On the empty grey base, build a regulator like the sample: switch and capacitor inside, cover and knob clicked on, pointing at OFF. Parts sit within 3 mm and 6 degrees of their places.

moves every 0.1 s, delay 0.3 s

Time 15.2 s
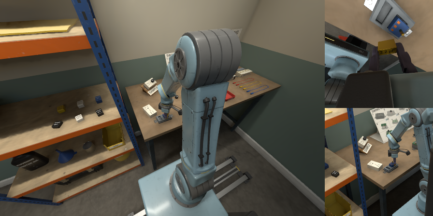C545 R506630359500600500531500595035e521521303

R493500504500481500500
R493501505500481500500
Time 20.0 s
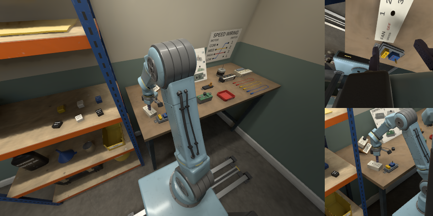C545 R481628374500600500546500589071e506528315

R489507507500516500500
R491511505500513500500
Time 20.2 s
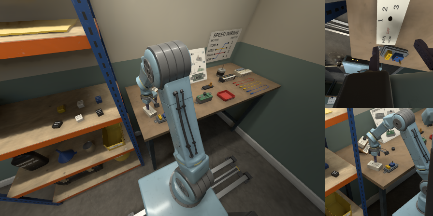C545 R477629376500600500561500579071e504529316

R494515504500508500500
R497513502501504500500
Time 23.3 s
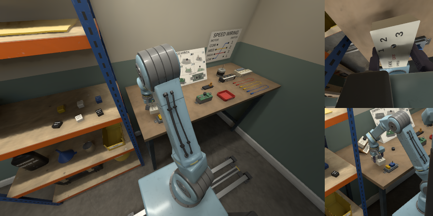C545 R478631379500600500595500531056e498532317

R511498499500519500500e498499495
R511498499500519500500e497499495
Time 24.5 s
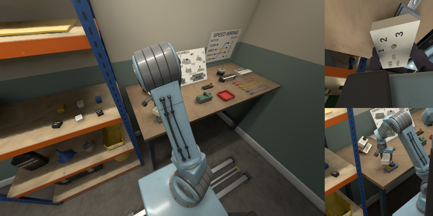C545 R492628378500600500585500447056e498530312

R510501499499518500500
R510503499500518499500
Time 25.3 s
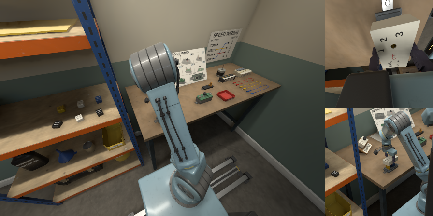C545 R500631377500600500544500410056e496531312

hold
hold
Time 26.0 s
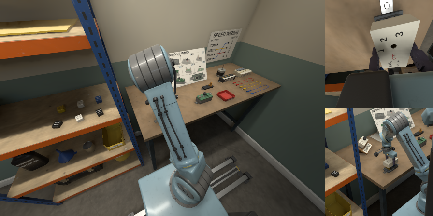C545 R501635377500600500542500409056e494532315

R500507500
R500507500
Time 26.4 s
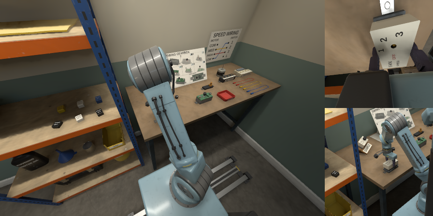C545 R500639377500600500542500409056e493534317

R500508500
R500509500
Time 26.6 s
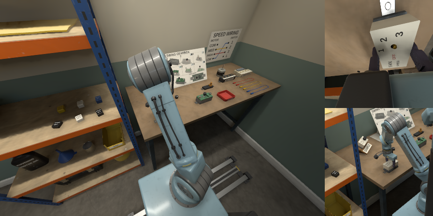C545 R500640377500600500542500409056e493534317

R500510500
R500512500
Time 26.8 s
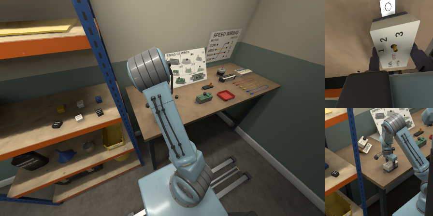C545 R500641377500600499542499409056e492535318

R500512500
hold
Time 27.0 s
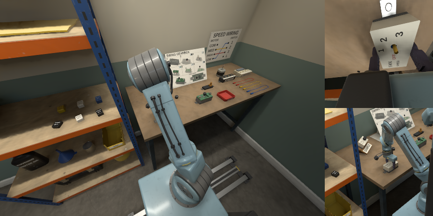C545 R500643377500600499542500409056e492535319

hold
R500505501
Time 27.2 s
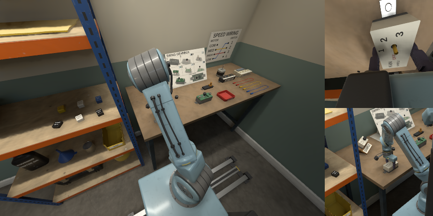C545 R500643377500600499542499409056e492536320

R500499501
R500498501
hold
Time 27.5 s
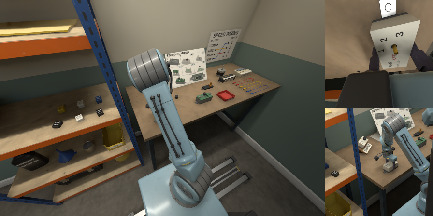C545 R500643377500600499542499409056e492536320

hold
R500500500500500500500
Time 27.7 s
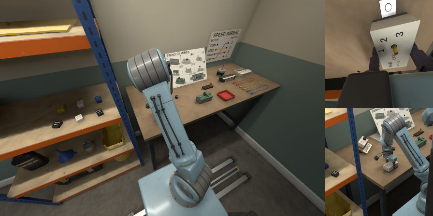C545 R500643376500600499542499409056e492535319

hold
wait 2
R500500500500500500510
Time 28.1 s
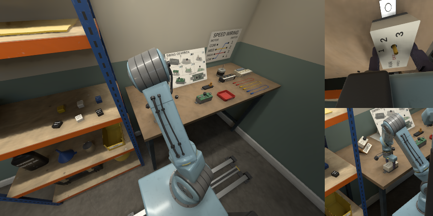C545 R500643376500600499542499409056e492535319

hold
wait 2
R500495501
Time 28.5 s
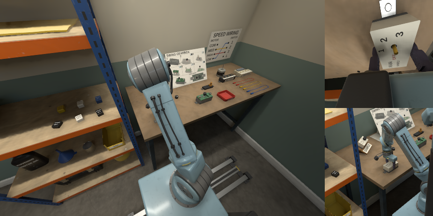C545 R500643376500600499542499409056e492535319

R501482504501499500500
R505473512501496500500
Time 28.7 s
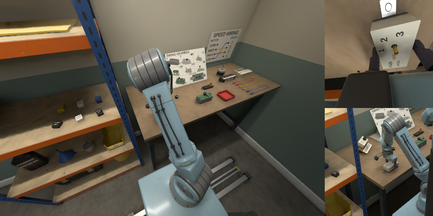C545 R500643376500600499542499409066e492535319

R512475526500492500500
R519482538500487500476
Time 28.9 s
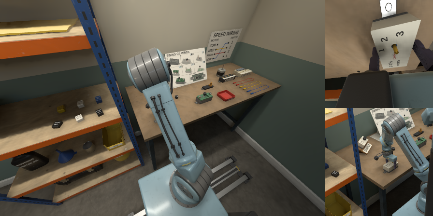C545 R500643376500600499542499409066e492535319

R523489544500484501500
R526495547500484501500
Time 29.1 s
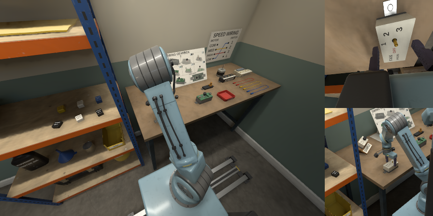C545 R501637378500600500543500410066e495533317

R526500548500484500500
R525502548500483500500
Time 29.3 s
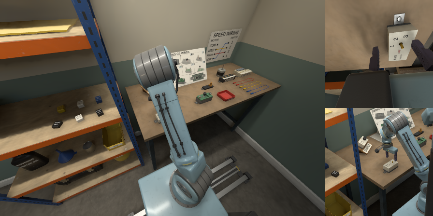C545 R505631387500600500553500415063e497534321

R525503547501483500500
R524506544501485501500
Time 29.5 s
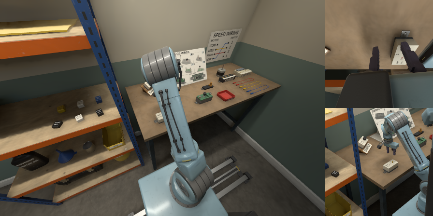C545 R510630395500600500561500420045e501537329

R521507539500486501500
R517510532500489500500
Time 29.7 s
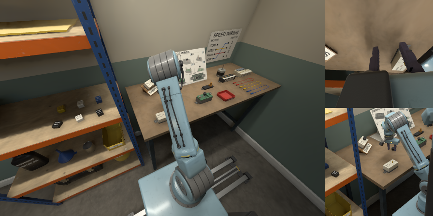C545 R517630408500600499573499431042e504542337

R512514523501492500500
R507516514501495500500
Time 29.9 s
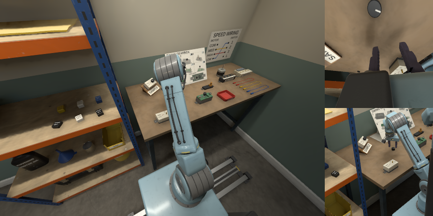C545 R522631418500600500580500440042e508548345

R503513506
R500509501
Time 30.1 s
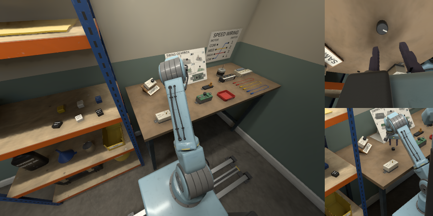C545 R526633425500600499585500448042e512553351

hold
hold
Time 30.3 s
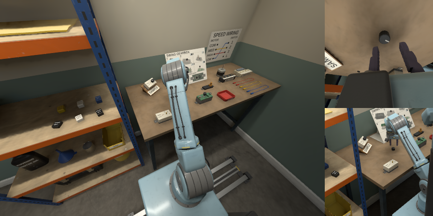C545 R528637428500600499587500451042e514557354

hold
R499509499
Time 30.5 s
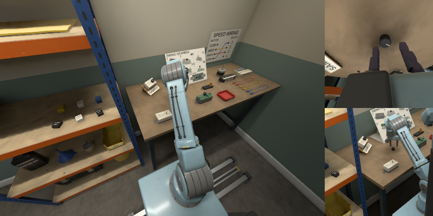C545 R528639429500600500588500452042e514558355

R498518499500501500500
R499519499
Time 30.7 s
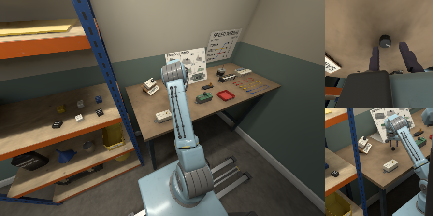C545 R528639429500600500587500452042e514558355

R500513500500500500474
R501506499
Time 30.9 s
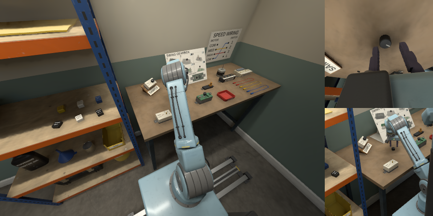C545 R528640429500600500587500452042e514558355

R501502499
R501500499
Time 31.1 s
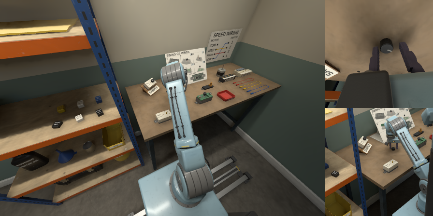C545 R528645428500600500587500451042e513560356

hold
hold
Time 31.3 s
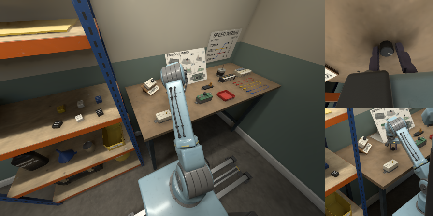C545 R528646428500600500587500451029e513560357

R500488499500502500500
R499475496500504500500
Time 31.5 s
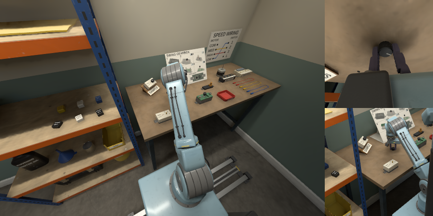C545 R528646428500600500587500451027e513560357

R496470488500509500500
R492474481500515500500
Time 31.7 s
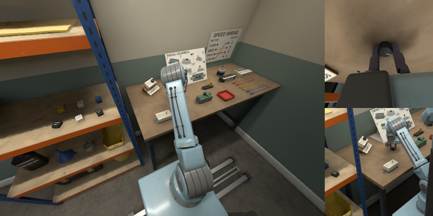C545 R528646428500600500587500451026e513560357

R491479478500518500500
R492485477500519500500e485484479
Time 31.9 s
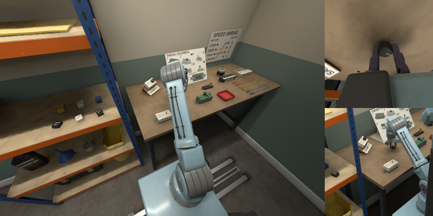C545 R528643428500600500586500449026e513557354

R493490477499519500500
R492491477499519500500
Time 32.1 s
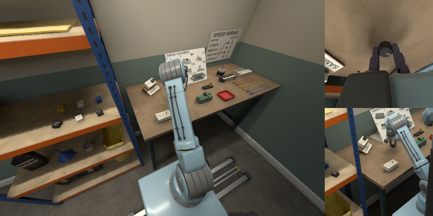C545 R526635423500600500579500439026e511552350

R492493478500518499500
R491494477500518499500
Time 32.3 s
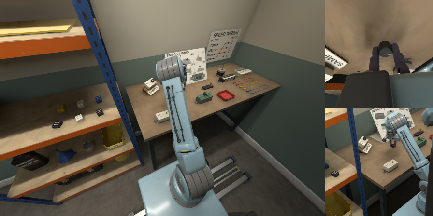C545 R525632419500600500572501431026e508549345

R491495477499519500500
R493495477499519500500
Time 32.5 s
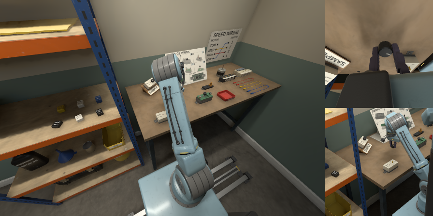C545 R523629413500600500558500419026e505545341

R492495477500518500500
R492494477500518500500
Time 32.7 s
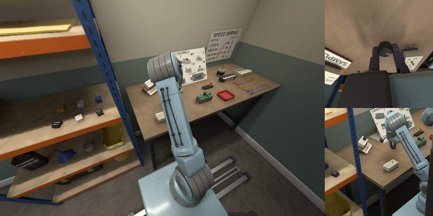C545 R521628408500600500547500412026e502543337

R492495477500519500500
R492495478500519500500
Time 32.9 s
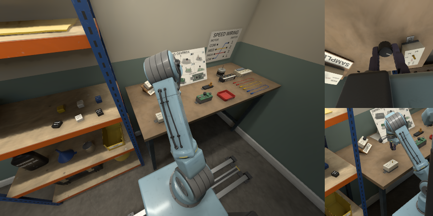C545 R519627403500600500533500406026e500540332

R492495477499519500500
R492495477499518500500
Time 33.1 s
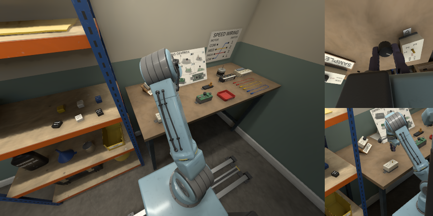C545 R518626399500600500523500403026e498538328

R492497478500518500500
R492498478500518499500
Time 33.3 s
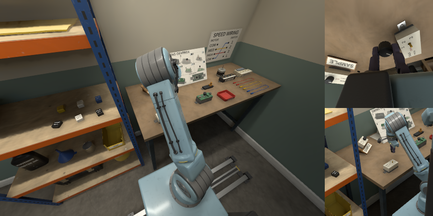C545 R516625394500600500509500400026e496536323

R492500478500518499500
R493502480500516500500
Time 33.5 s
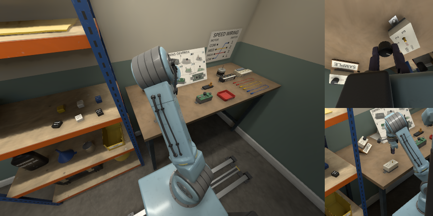C545 R514624388500600500491500400026e495534319

R495507484499512500500
R497512490499508500500
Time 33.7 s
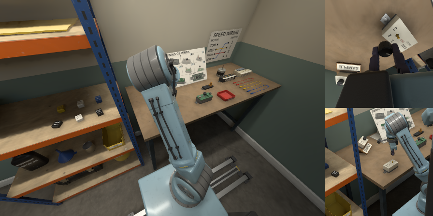C545 R512624383500600500477500403026e493533314

R498513495500505500500
R500509498
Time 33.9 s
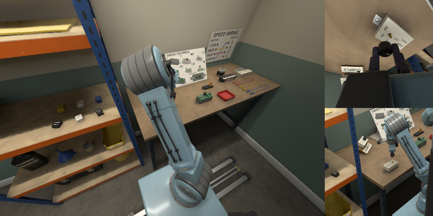C545 R511624379500600500467501406026e492532310

R500505500
hold
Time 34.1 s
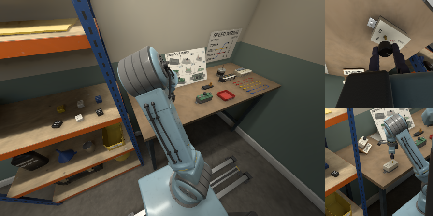C545 R510627376500600500458500409026e490532310

hold
hold
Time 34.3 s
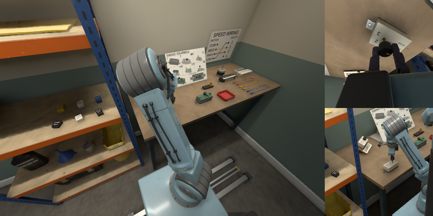C545 R509628375500600500457500410026e489533311

R500504500
R499507500
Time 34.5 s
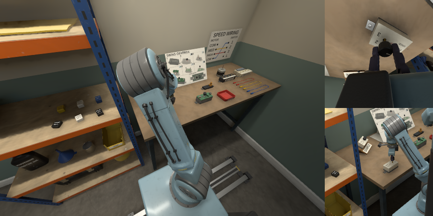C545 R509629375500600500457500410026e489533311

R499508500
R500507500
R501507500
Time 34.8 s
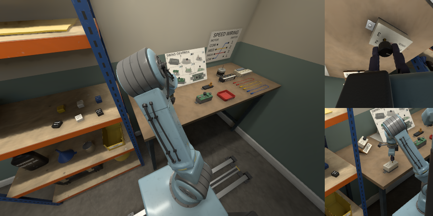C545 R509629375500600500457500410026e489533311

R500507500
R500507500
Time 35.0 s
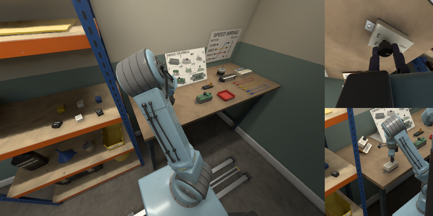C545 R509631375500600500457500410026e488534312

hold
hold
